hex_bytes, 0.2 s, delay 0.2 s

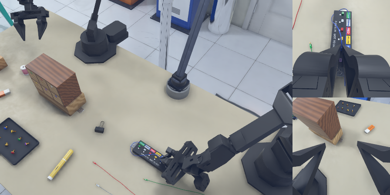R -477 692 868, 6 69 -72, -99 13 4, 66. L 51 845 392, -53 76 39, 60 1 80, 2. Camera 880, -1 78 62, 100 1 0

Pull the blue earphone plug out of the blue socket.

8008008008008008000008307F37CA80F8177F8FFF
